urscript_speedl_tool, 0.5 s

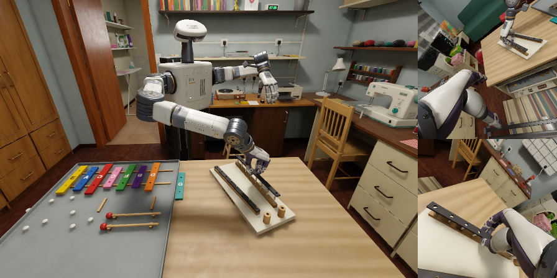R 181 457 614, 0 100 -1, 95 0 32, 11, tips 15 33 124, 24 59 126, 6 60 125, -10 42 56, -22 42 51. L 298 265 1008, 0 100 0, -25 0 97, 96, tips 15 12 123, 21 -106 124, 4 -106 125, -13 -107 122, -28 -104 102. Base. Camera 533, 0 45 89, 100 1 0

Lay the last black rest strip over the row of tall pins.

speedl(in_tool([-0.001, 0.000, 0.009, 0.01, 0.08, 0.02]), a=5) # right
rq_move(255) # right
set_thumb([0.000, 0.000, 0.000]) # right
set_index([0.000, 0.000, 0.000]) # right
set_middle([0.000, 0.000, 0.000]) # right
set_ring([0.000, 0.000, 0.000]) # right
set_little([0.000, 0.000, 0.000]) # right
speedl(in_tool([0.000, 0.000, 0.000, 0.00, 0.00, 0.00]), a=5) # left
rq_move(0) # left
set_thumb([0.000, 0.000, 0.000]) # left
set_index([0.000, 0.000, 0.000]) # left
set_middle([0.000, 0.000, 0.000]) # left
set_ring([0.000, 0.000, 0.000]) # left
set_little([0.000, 0.000, 0.000]) # left
set_base([0.000, 0.000, 0.000])
